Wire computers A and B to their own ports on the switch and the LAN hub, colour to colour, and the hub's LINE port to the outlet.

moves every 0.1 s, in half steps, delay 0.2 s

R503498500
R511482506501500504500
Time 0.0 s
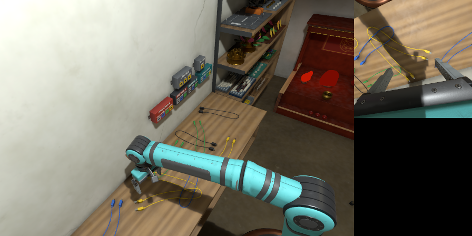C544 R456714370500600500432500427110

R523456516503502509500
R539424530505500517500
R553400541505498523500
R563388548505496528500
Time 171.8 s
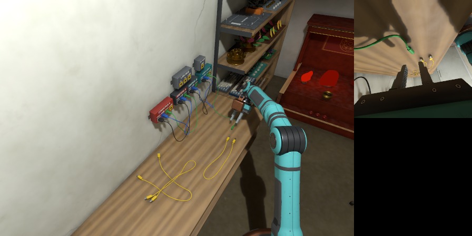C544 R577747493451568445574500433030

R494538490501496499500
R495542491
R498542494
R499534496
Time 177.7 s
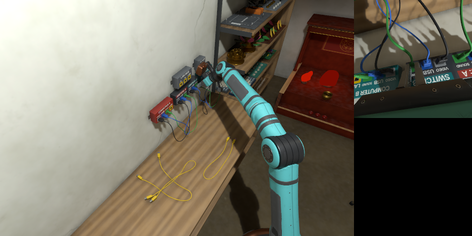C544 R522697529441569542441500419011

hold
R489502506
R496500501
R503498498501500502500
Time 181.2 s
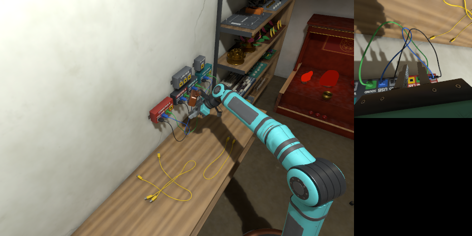C544 R503706461430571510489503401027

R430542368498464502500
R430544369498462502500
R431544369500462502500
R431544369500462504500
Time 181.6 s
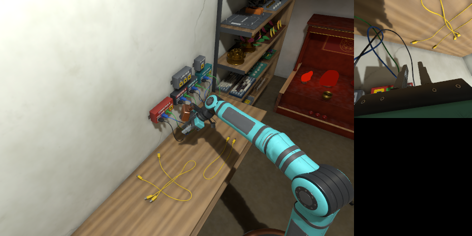C544 R494712442429570498506503400027

R429546371497462504500
R430548370497462504500
R431550373497460505500
R432550373496460505500
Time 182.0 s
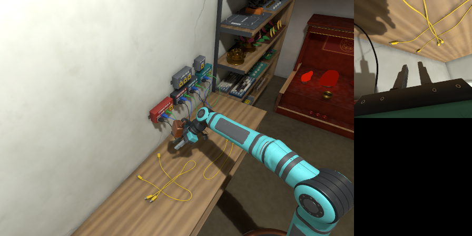C544 R482719422430569483527503404027

R433552375496460505500
R432554375496460505500
R432558377495460506500
R434562380494460506500
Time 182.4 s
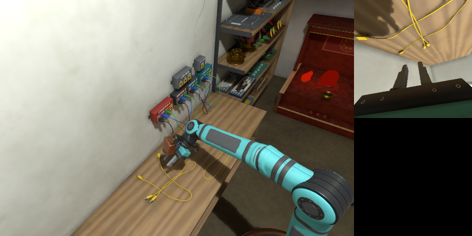C544 R470729399435567465549502413027

R440566390493462507500
R448566404493466507500
R461560427493474505500
R476552452494484500500
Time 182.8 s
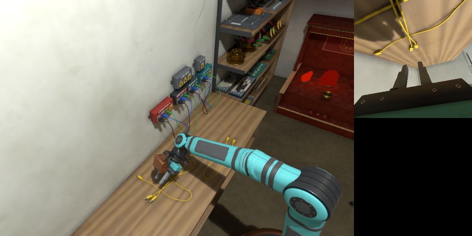C544 R460740381441563450566502425027

R488532475496492499500
hold
R499504496
hold
